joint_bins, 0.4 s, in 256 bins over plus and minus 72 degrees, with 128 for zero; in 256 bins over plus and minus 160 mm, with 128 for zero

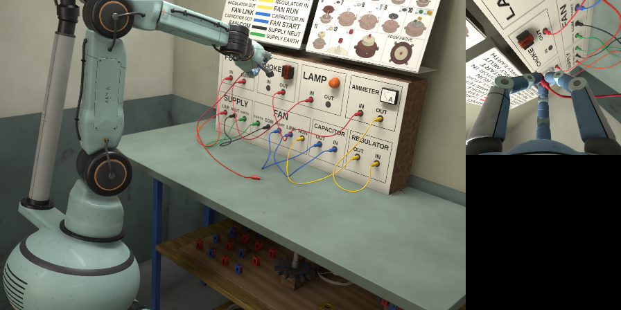R joints 16 -15 109 76 40 154, 532 21 342, 83 40 -39, -55 71 -44, 8, tips 0 -12 144, 10 5 146, -11 6 146. Torso joints 101. Base. Camera -693 -1108 630, 67 66 -34, 72 -69 7

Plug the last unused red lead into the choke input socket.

111 153 129 174 125 87 0 128 128 128 127 128 127 128 128 127 128 128 128 128
